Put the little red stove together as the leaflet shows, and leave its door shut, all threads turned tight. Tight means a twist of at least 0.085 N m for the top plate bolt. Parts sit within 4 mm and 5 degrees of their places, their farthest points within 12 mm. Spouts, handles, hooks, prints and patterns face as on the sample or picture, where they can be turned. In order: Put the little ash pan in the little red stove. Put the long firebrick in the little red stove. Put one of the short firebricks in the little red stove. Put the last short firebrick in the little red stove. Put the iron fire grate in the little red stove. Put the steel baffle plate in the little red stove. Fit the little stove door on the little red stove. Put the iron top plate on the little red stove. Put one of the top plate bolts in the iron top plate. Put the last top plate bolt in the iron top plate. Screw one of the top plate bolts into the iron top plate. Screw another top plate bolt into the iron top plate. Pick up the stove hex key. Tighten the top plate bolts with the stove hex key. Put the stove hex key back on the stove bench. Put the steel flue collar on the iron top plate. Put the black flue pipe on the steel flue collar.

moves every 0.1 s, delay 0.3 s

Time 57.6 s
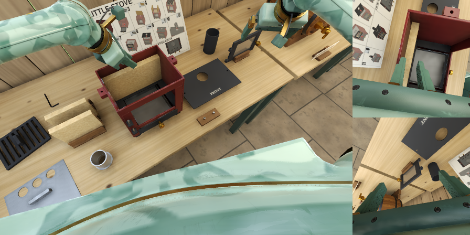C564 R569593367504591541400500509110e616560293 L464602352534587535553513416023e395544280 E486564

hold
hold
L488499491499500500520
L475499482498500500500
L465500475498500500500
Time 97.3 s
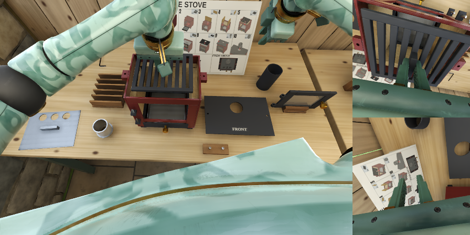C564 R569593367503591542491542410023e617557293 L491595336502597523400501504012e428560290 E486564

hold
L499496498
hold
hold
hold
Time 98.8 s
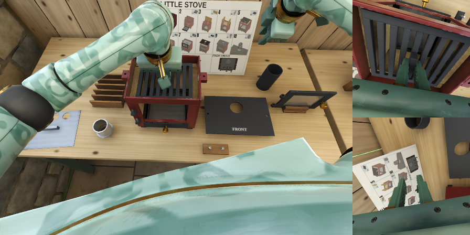C564 R569593368503591542491542410023e617557293 L491607336506597522400505504012e428568287 E486564

L497500499500500503500
L499501499500500505500
L500499499501500504500
hold
hold
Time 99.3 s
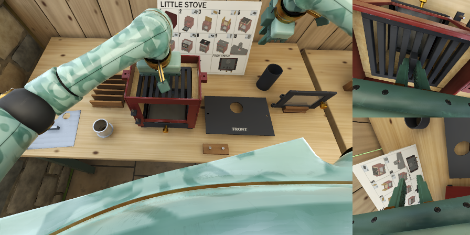C564 R570593368504591542491542410023e617557293 L491610336503598522400503504012e428570286 E486564

hold
hold
L501507499
L502520499
L501529499
L500532499
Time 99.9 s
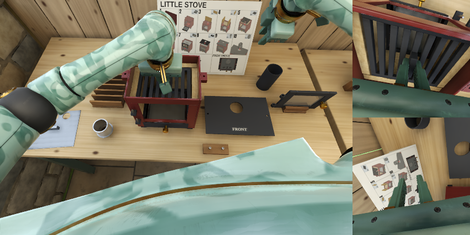C564 R569593368503591542491542410023e617557293 L490610336501597522400501504012e429569286 E486564

L500533498
L500531498
L500525498
L500520498
L500515499
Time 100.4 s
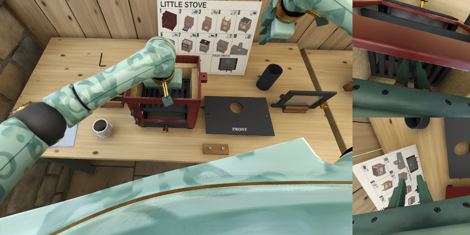C564 R569593367503591542491542410023e617557293 L491627336501597522400501504012e431577282 E486564

L501512498
L501504498
hold
L500497499
hold
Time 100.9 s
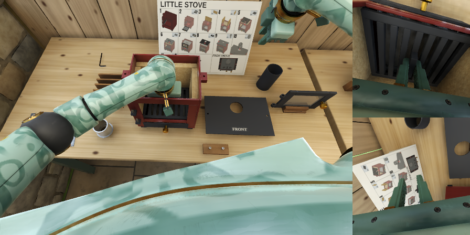C564 R570593368503591542491542410023e617557293 L491640336501597522400500504012e433581279 E486564

L500501500500500500518
hold
L500501499
hold
hold
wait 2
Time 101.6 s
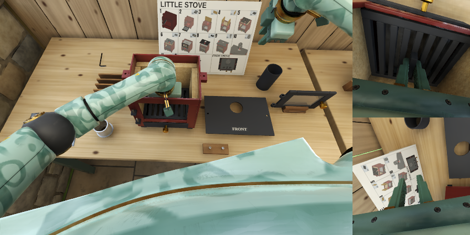C564 R569593368503591542491542410023e617557293 L491640336501597523400500504012e433581279 E486564

hold
L500499499
L500489499
L500476500
L499465500
L499460500
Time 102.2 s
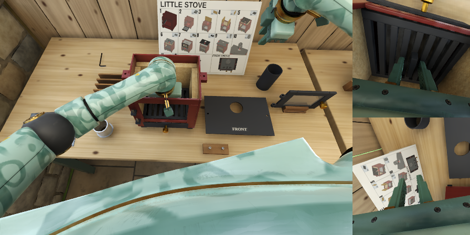C564 R569593368503591542491542410023e617557293 L491640336501597522400500504030e433581279 E486564

L500455500
L500452500
L500450500
L500450500
L500454499
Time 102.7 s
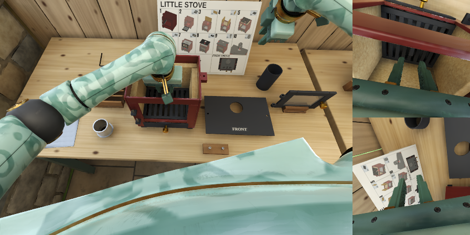C564 R569593368503591542491542410023e617557293 L491619336502597523400501504030e430575283 E486564

L500462499e500478510
L499477500
hold
hold
L500500499
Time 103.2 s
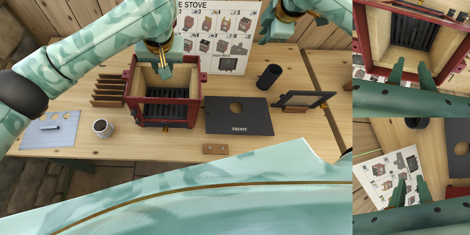C564 R569593368503591542491542410023e617557293 L491596336501597523400501504030e428562290 E486564

L500500499499498500506
L496498499498489500500
L491497498497479500500
L488495497497472499500
L487495496496468499500
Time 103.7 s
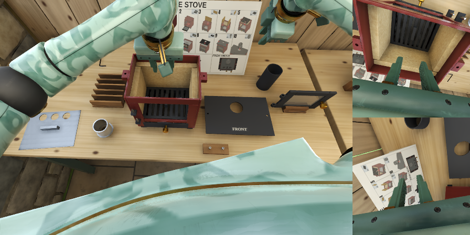C564 R569593368503591542491542410023e617557293 L491596336501598521400501500036e429560291 E486564

L485495496496467499500
L484496496496467498500
L483497496497467497500e488488500
L481497495497467497500e486490499
L480497495497468497500e483490497
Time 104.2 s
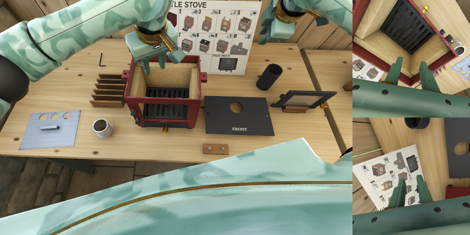C564 R569593368503591542491542410023e617557293 L484593335493599513414500448036e426552293 E486564

L479497495497467497500
L478499495498467497500
L477500495499467496500
L476500495499467496500
L475500495499467496500
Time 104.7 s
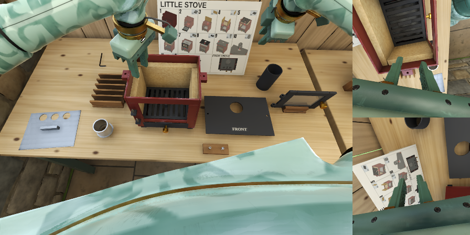C564 R569593368503591542491542410023e617557293 L473592332494600503460500408036e417546292 E486564

L474501495500468496500
L473503495500468496500e473502485
L472504496501468496500
L472505496501467496500
L471505495502467497500
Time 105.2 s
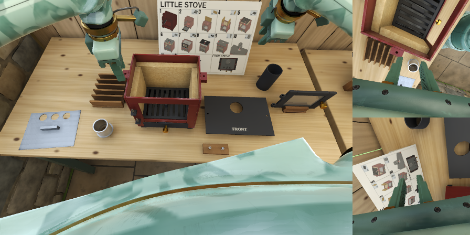C564 R569593368503591542491542410023e617557293 L460593330501600501521500402036e403542286 E486564

L470506495502467497500
L469507496503468497500
L468509496503467498500
L468510496503467498500
L468510496504467498500
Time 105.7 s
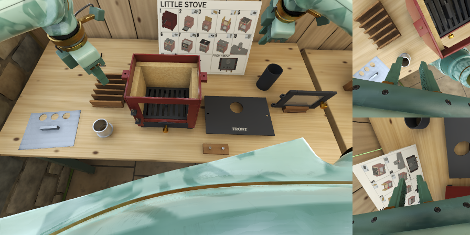C564 R570593368503591542491542410023e617557293 L444596328506600506573500432036e389542276 E486564

L467512495504468499500
L466513495504468500500
L466514496504467500500
L467515496504467500500
L466518495504467501500
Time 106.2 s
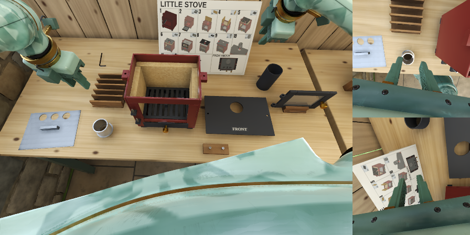C564 R570593368503591542491542410023e617557293 L426602326502599516599500487036e378543264 E486564

L465519495504468502500
L466520494504467502500
L466521494504467503500
L466523494503467503500
L467524494503467503500
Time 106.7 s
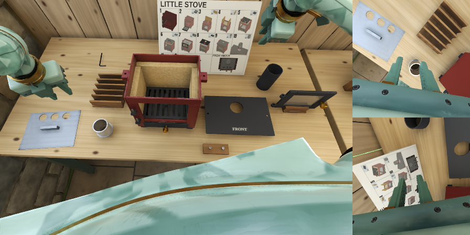C564 R570593368503591542491542410023e617557293 L408611324490597521589500546036e373546254 E486564

L468526493503467504500
L469528493502468504500
L469529493501468504500
L470530493501468504500
L474529493501470505500
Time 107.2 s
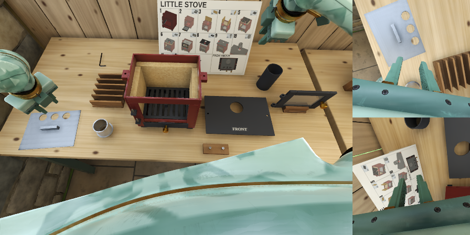C564 R570593368503591542491542410023e617557293 L390625321473595514546500589036e372550252 E486564

L478525494501475504500
L488514496501485502500
hold
L500499500
L500499500
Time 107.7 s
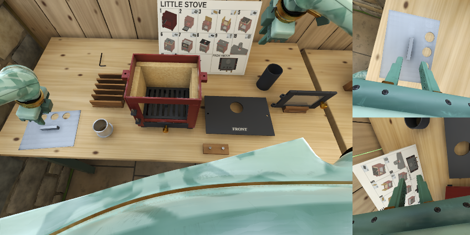C564 R570593367503591542491542410023e617557293 L376640317463593498494500600036e377557255 E486564

hold
hold
L495512499
L490524498
L489530498
L489528498
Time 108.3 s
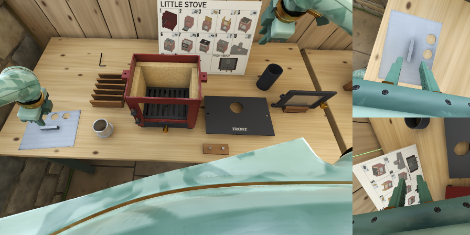C564 R570593368503591542491542410023e617557293 L376641317463593498493500600036e377558256 E486564

L490525498
L491522498500501501500
L492518499
L494515500
L497508500
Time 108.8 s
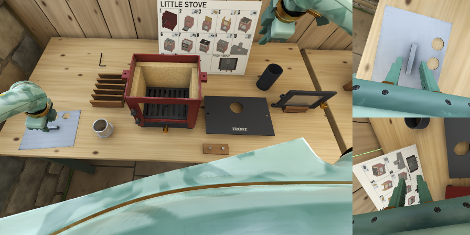C564 R570593368503591542491542410023e617557293 L370656316463593497493500600036e381565257 E486564

L499503499
hold
hold
L500499500500500500464
hold
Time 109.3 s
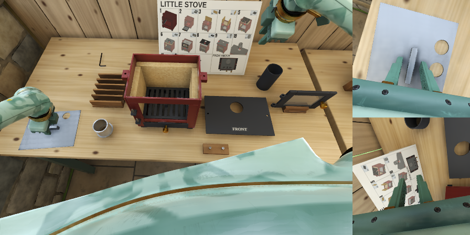C564 R570593368503591542491542410023e617557293 L368661316462593497493500600036e384569258 E486564

hold
hold
L501497500
L501486500500500499500
L502471501500502499500
L505456503501510500500e480474488
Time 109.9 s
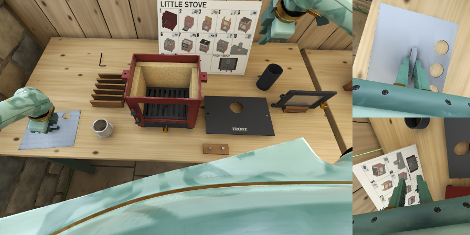C564 R570593368503591542491542410023e618557293 L368661316462593497493500600012e384569258 E486564

L511447504501519500500e477469484
L515444505500525500500
L518447506500527501500
L521452507500527501500
L524454507500527500500
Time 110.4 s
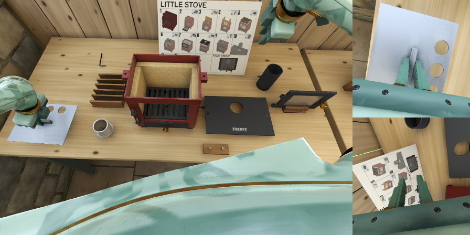C564 R570593368503591542491542410023e618557293 L371643317464593505513499599012e376560253 E486564

L527456508500528500500
L529459508500528500500
L532463508500527500500
L534465508501527500500
L536469508501528500500
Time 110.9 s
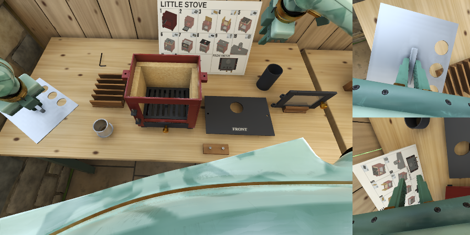C564 R570593368504591542491542410023e618557293 L383620321471593522561500580012e370549246 E486564

L537472508501527501500e501491507
L540474508501527501500e503491511
L541476508500527500500e504493512
L542479508500527500500e506495515
L543481507501527500500e508498517
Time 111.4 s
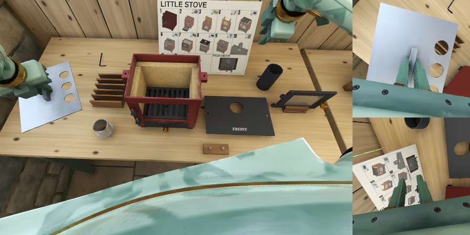C564 R570593367504591542491542410023e618557293 L402605325485593535592500539012e369544246 E486564

L543484507501527500500e509498518
L544485507501527500500e511498520
L544488507501526500500e513499522
L546489507500527500500e515501524
L546491506500527500500e517502525
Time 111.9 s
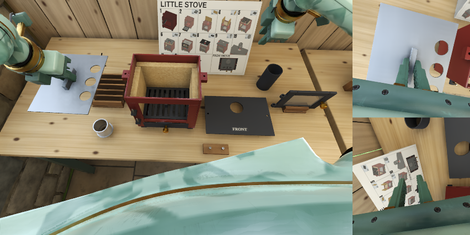C564 R570593368504591542491542410023e618557293 L425596330505593537599500488012e373542255 E486564

L545492506501527500500e519502524
L545494505501527500500e521503524
L544495505501527499500e523504524
L543497505501526499500e525505524
L543498505501527500500e528505524
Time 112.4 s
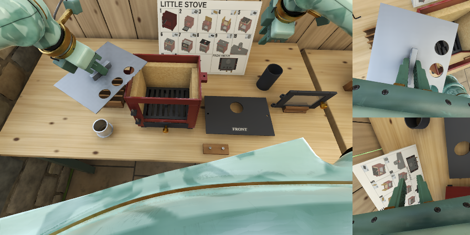C564 R570593368504591542491542410023e618557293 L450593333523593530580500440012e381544267 E486564

L543499504500527500500e531505524
L542500504500526500500e533505522
L540501504501526500500e535506520
L537501504501526500500e535505518
L534502503501525499500e535505516
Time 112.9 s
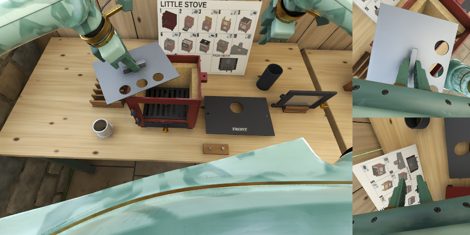C564 R570593367504591542491542410023e617557293 L473593336535593514540499408012e396546281 E486564

L529501502501521499500e530503512
L516499501501512500500e519501507
Le506500502
L499497499
hold
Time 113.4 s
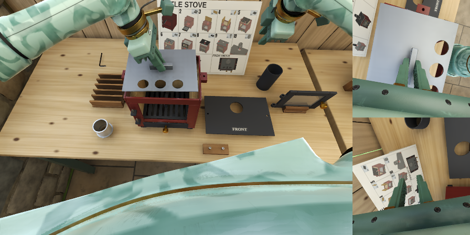C564 R569593367504591542491542410023e617557293 L491596338538592498497500400012e415550290 E486564

L500498499
L500502498497500501500
L500507497495499503500
L500508497496499503500
L500506499499500501500
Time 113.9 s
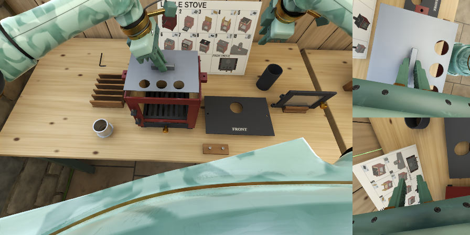C564 R569593368503591542491542410023e617557293 L491596338538593498496500400012e417550290 E486564

L501503501
L502501502501500499500
L502503501503500497500
L500507499505500496500
L498511498504500497500
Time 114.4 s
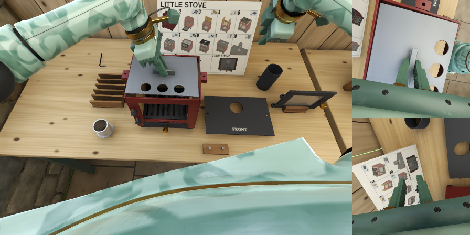C564 R570593368503591542491542410023e617557293 L492601338535593494497495400012e420551291 E486564

L498513498
L499511499
L500508499
L500503499
hold
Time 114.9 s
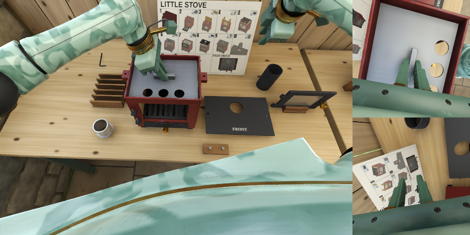C564 R570593368503591542491542410023e617557293 L492608338539592499496500400012e418557289 E486564

hold
L500500499500500500519
hold
hold
L499501499
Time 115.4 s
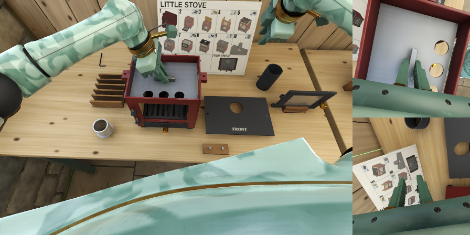C564 R570593368503591542491542410023e617557293 L492610338539592499496500400013e418558289 E486564

L499499499
L500490499
L500481500
L500473500
L500470499
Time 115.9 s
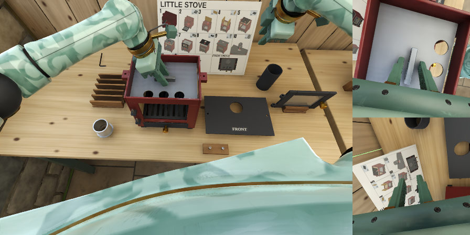C564 R569593368503591542491542410023e617557293 L492609338539592499496500400031e418559289 E486564

L500470499
L500474499
L500484500
L500494500
hold
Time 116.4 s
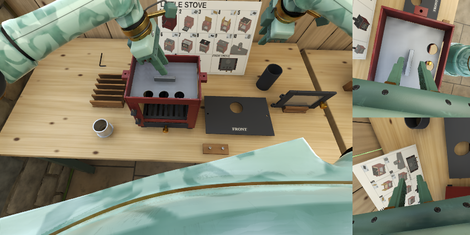C564 R569593368503591542491542410023e617557293 L492595338539592499496500400031e417551290 E486564

hold
L483499495503497501500
L465498490505494504500
L452497487506492506500
L446497486507491507500
L444497485507490507500
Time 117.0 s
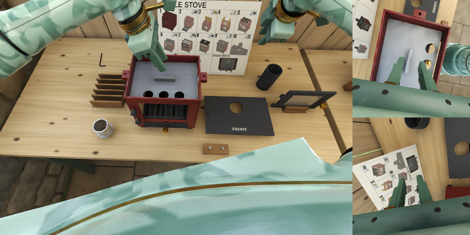C564 R569593368503591542491542410023e617557293 L489592337538593501498502400031e413549290 E486564

L444497485507490507500
L444497485506491508500
L443498484506491509500
L443497484506491509500
L442497484506490509500
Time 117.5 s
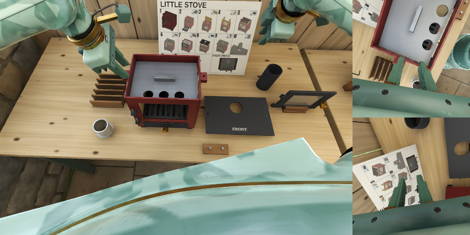C564 R569593368503591542491542410023e617557293 L462591331526595519514516402031e390545276 E486564

L442497485505490509500
L443497484505491509500
L443496484505491509500
L444496484504490509500
L449497485503491509500
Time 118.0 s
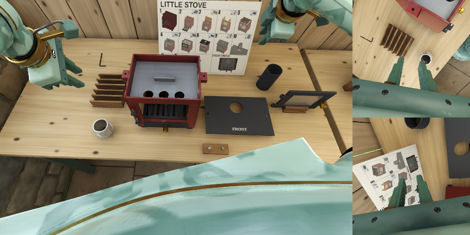C564 R570593368503591542491542410023e617557293 L431589323506594532527530408031e374541257 E486564

L458497487503493508500
L475498493502496505500
hold
L499500500
hold
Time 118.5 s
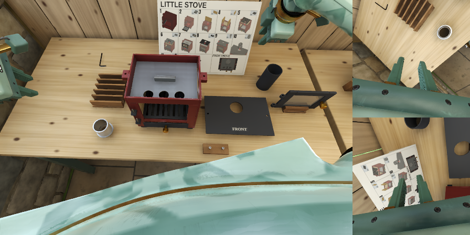C564 R570593368503591542491542410023e617557293 L404588315486591539535542416031e365539237 E486564

hold
B494496500
B484489501
B474482501
B469479501
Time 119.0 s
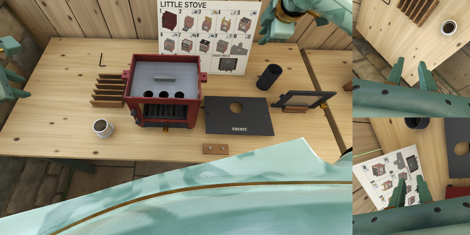C564 R570593368503591542491542410023e617557293 L401588314484591539535542417031e365539236 E486564

B467478501
B471480501
B479485501
B490493501
hold
